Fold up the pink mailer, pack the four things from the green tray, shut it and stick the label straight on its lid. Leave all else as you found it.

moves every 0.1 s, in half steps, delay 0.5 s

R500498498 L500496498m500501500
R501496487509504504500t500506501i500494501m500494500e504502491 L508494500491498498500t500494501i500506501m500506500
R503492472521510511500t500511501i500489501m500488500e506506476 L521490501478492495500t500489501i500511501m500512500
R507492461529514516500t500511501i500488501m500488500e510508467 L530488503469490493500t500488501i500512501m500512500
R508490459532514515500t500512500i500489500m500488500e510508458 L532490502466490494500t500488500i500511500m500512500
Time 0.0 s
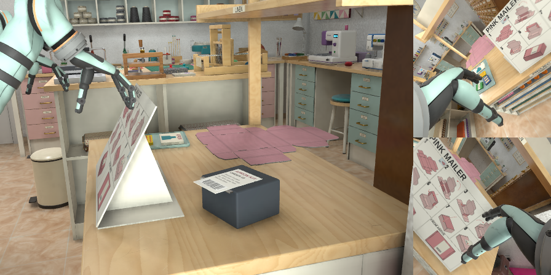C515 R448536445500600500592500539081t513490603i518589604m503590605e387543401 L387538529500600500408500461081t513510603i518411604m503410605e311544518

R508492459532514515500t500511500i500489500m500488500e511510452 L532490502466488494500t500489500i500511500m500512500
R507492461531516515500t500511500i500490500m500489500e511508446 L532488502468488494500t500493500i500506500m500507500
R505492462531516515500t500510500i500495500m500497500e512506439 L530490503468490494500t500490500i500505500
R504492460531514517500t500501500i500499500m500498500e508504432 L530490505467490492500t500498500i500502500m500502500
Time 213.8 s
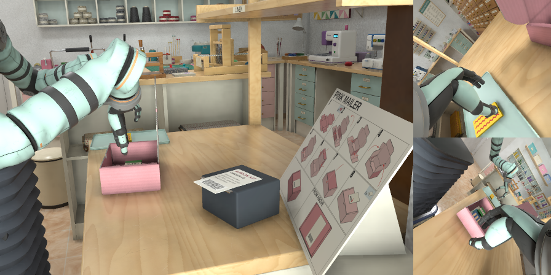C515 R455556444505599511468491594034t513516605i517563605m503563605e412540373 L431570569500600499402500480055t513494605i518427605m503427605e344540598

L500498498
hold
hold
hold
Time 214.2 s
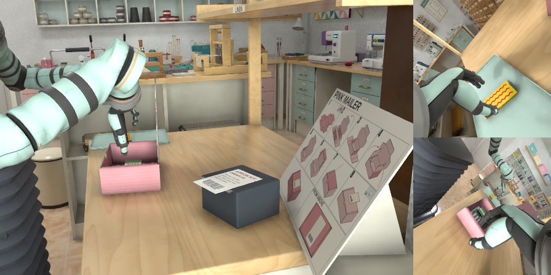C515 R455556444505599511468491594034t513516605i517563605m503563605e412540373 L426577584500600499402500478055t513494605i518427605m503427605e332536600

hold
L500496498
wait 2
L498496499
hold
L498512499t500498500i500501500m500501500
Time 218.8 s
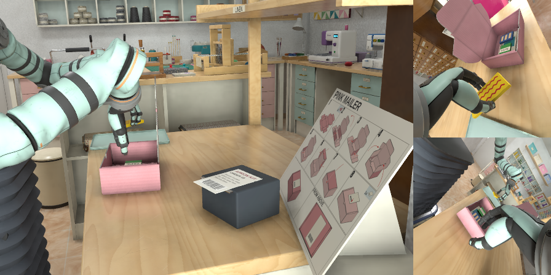C515 R455556444505599511468492594034t513516605i517563605m503563605e412540373 L437567548500600500421500561035t513485604i518437605m504437605e358534600

L516498399498536499500
L516498399498536499500
L514498400500534500500
L513502404500532500500e562510425
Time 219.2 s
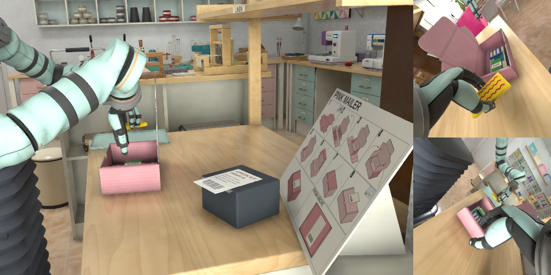C515 R455556444505599511468492594034t513516605i517563605m503563605e412540373 L441566534500600500441500581035t513485604i518437605m504437605e371537595

L512512415498530499500
L507514438498522499500
L502506475500510498500
hold
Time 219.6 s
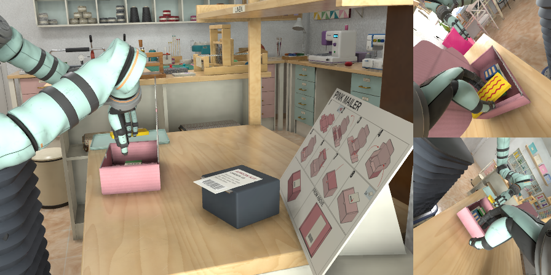C515 R455556443505599511468491594034t513516605i517563605m503563605e412540373 L445567511500600500466500594035t513485604i518437605m504437605e388539583

hold
hold
hold
hold
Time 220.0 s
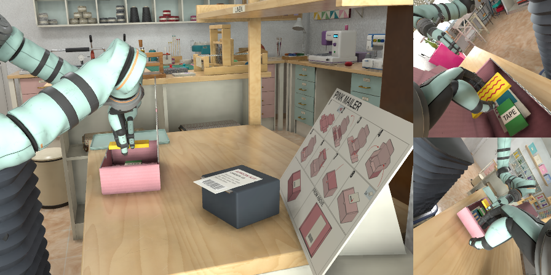C515 R455557443505599511468491594034t513516605i517563605m503563605e412540373 L448569493499600500488500599035t513485604i518437605m504437605e399541568

L499498502
hold
hold
hold
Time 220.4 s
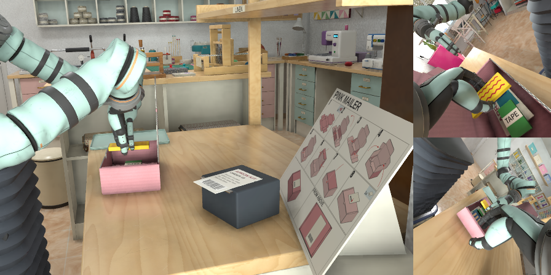C515 R455556443505599511468491594034t513516605i517563605m503563605e412540373 L448569493500600500488500599035t513485604i518437605m504437605e399541567

L498526500
L500554500
L500552500
L498538500
L498526500
L498516500
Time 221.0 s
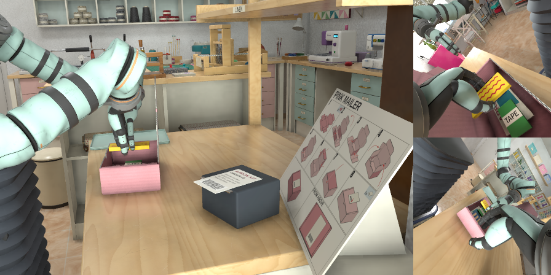C515 R455556443505599511468491594034t513516605i517563605m503563605e412540373 L448569493500600500488500599035t513485604i518437605m504437605e399541568

hold
hold
hold
Rt500502500m501499500 Lt501491498i500505499m500503499
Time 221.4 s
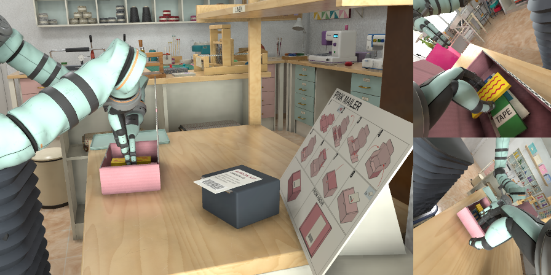C515 R455556443505599511468491594034t513516605i517563605m503563605e412540373 L449581493500600500488500599035t513485604i518437605m504437605e396546565

Rt500508499i500497500m501498500 Lt500499500i500501500m500501500
Rt500502500i500498500 Lt500501500i500499500m500499500
Rt500505499i500498500 Lt500501500i500498500m500498500
Rt500498500m500499500 Lt500502500i500498500m500497500
Lt500502500i500497500m500497500
Lt500505500i500495500m500495500
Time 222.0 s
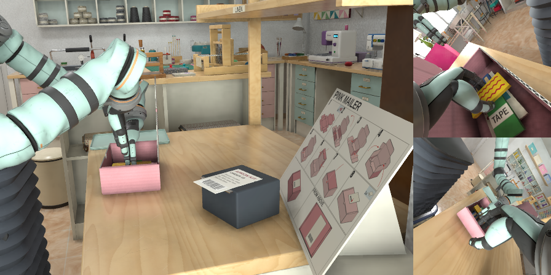C515 R455556443505599511468491594033t513517605i517563605m503563605e412540373 L449583492500600500488500599035t513485604i518437605m504437605e395547565

Lt500504500
hold
Lt500501500
hold
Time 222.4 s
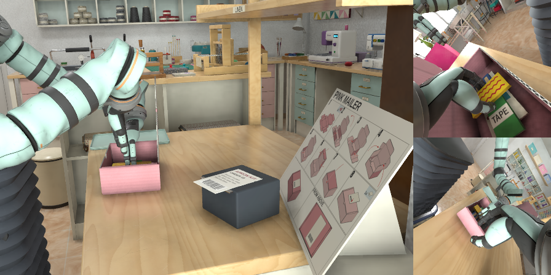C515 R455556443505599511468491594027t513521604i517560605m504561605e412540373 L449583492500600500488500599040t513487604i518435605m504435605e395547565

hold
L498484500
L498460500
L497436505500502500500
